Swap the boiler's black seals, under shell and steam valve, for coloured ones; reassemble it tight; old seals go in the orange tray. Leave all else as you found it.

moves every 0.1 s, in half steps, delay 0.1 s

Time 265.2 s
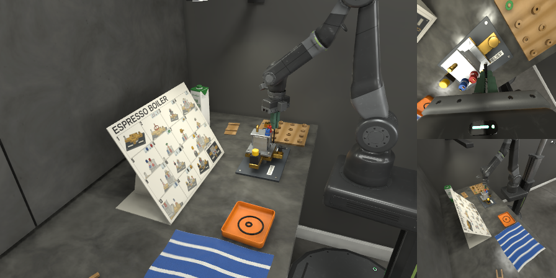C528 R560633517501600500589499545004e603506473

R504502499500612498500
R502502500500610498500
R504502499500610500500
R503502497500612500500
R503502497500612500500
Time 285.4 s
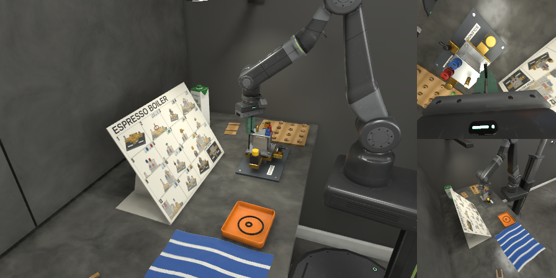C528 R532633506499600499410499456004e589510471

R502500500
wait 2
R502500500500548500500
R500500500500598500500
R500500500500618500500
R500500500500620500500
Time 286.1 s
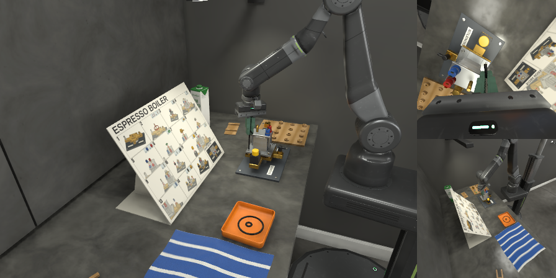C528 R532633506499600500401499489004e589510471

R500500500500620500500
R500500500500620500500
R500500502500622500500
R502500501500622500500
R502500501500620500500
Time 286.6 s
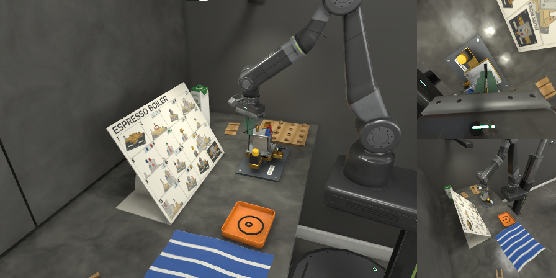C528 R532633506499600500446499584004e589510471

R502500501502620500500
R502500501502620500500
R502500501500620500500
R502500501500620500500
R504500499500620500500
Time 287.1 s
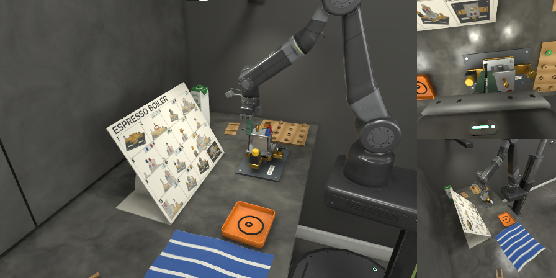C528 R532633507500600501551499586004e588510471

R504500499500620500500
R504500499500622500500
R504500499500622498500
R504500499500620500500
R504500499500620500500
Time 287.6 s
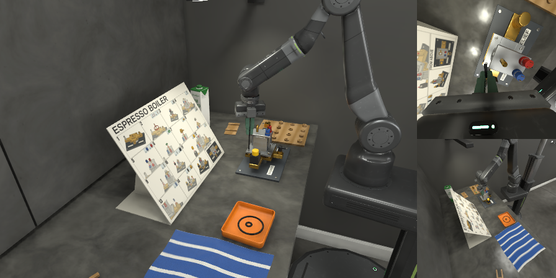C528 R532633507501600500600499492004e588510471

R504500499498620500500
R502500500498620500500
R501500498500620500500
R501500498500622498500
R501500498500614500500
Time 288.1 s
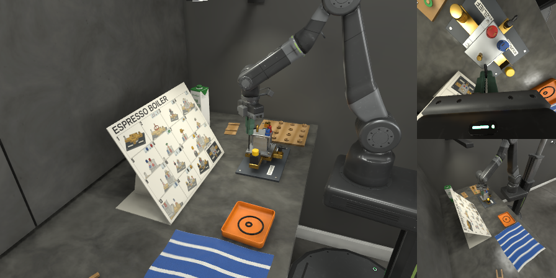C528 R533633506500600499538499407004e589510471

R502494500500572500500
R502488500500518500500
R502486500500454500500
R502492500500406500500
R502498500500384500500
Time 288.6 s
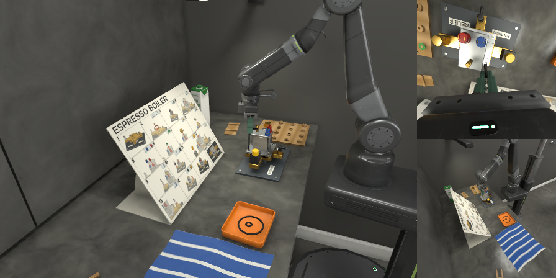C528 R533632506500600499499499400004e590510471

R500500502500380500500
R500500502500380500500
R500498500500380500500
R502498500500380500500
R502498500500380500500
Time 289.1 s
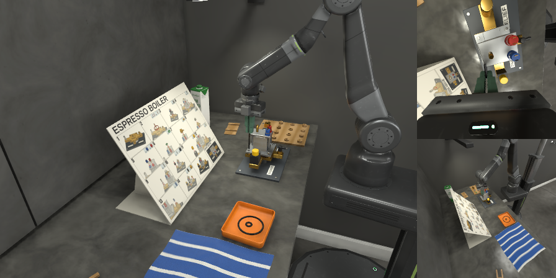C528 R532632507501600500588499453004e589510471

R500500500500380500500
R500500500500380500500
R502498500500380500500
R501498498500380500500
R501498498500378500500
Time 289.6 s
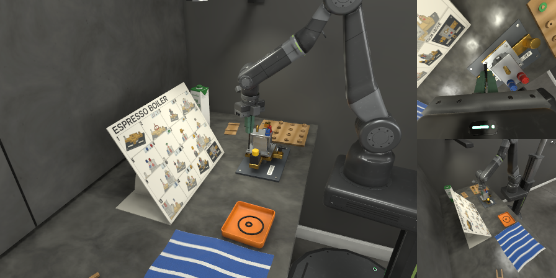C528 R532632507500600501582499557004e589510471

R502500500500378500500
R502498500500380500500
R501498498500380500500
R501498498500380500500
R502500500502380500500
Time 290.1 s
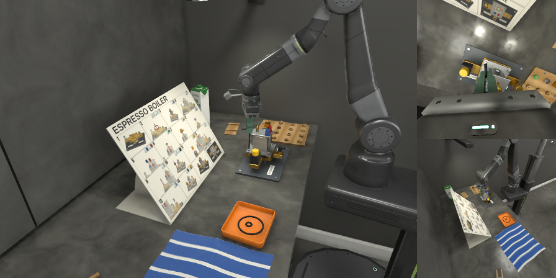C528 R532632506500600501485499599004e590510471

R502500500500380500500
R501498498500380500500
R502498500500380502500
R504498499500378502500
R504500499500378500500
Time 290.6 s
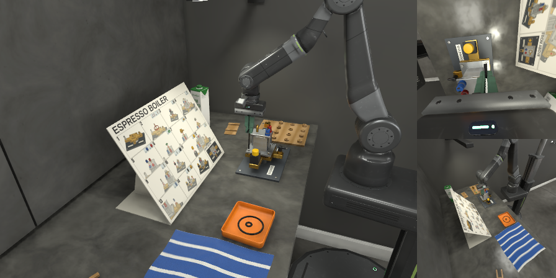C528 R532632506499600500405499531004e590509471

R502502500500388500500
R502504500500430500500
R502506500500474500500
R502506500
R502506500
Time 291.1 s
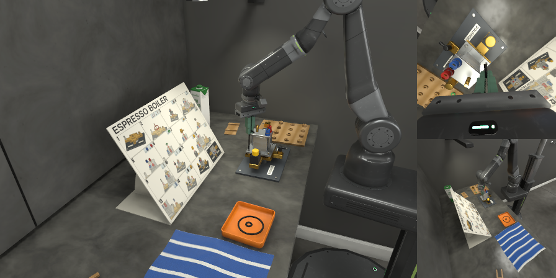C528 R532633506499600499410499456004e589510471

hold
hold
R502500500500546500500
R502500500500592500500
R500500500500612500500
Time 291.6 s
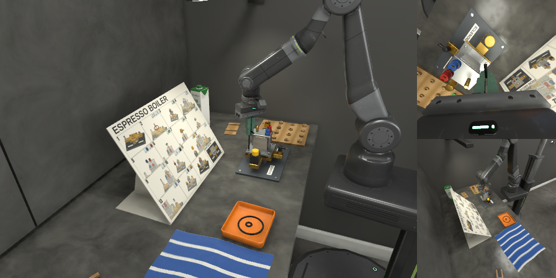C528 R532633506499600500405499468004e589510471

R500500500500612500500
R500500500500612500500
R500500500500614500500
R500500500500614500500
R502500501500614500500
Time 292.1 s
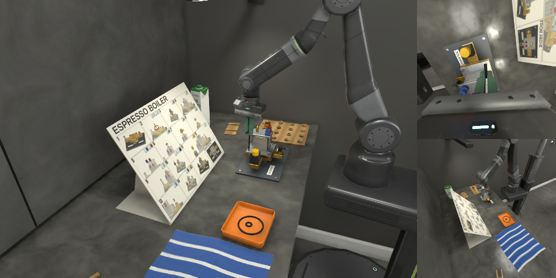C528 R532633506499600500424499565004e589510471

R502500501500614500500
R502500501500614500500
R502500501500614500500
R502500501500612500500
R502500501500612500500
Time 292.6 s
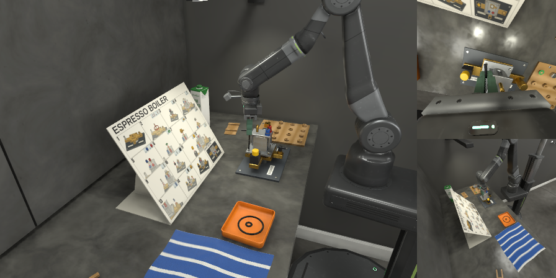C528 R532633506500600501518499598004e588510471

R502500501500614500500
R504500499500614500500
R504500499500614498500
R504500499500614498500
R504500499500614498500
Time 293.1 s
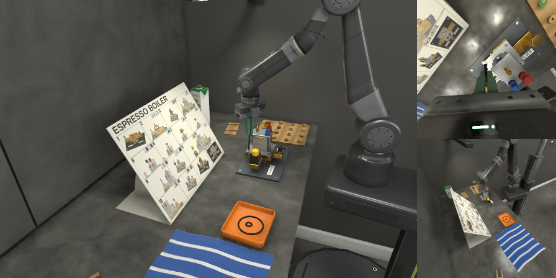C528 R532634507500600500594500534004e588510471

R504500499500614500500
R502500500500606500500
R502500500500568500500
R502500500500528500500
hold
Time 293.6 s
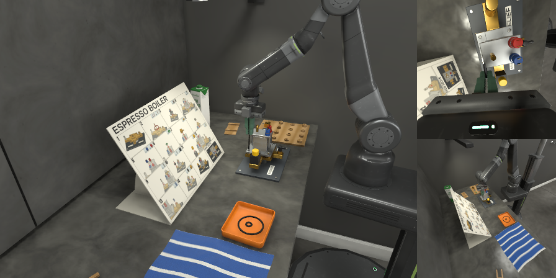C528 R533634507501600499585499448004e588510472

hold
R502500500500478502500
R502498500500456502500
R502488500500466500500
R502472500500480498500
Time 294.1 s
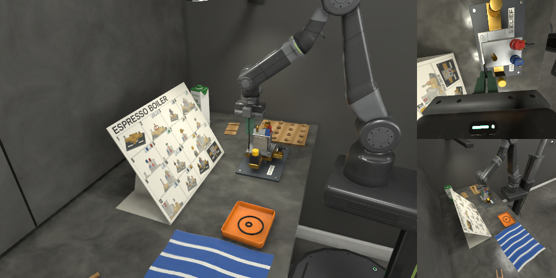C528 R533633507501600500591499459004e588510471

R509460496500454500500
R519458492500414500500
R535470484500394500500
R550484478500388500500
R562494473500386500500
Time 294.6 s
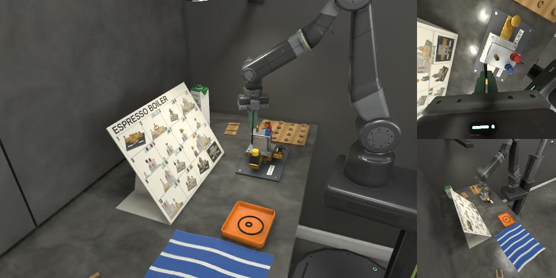C528 R536625505501600500599499516004e596507468

R562498473500388500500
R548506478500400500500
R534512486500420500500
R517510494500454498500
R506504499500484498500
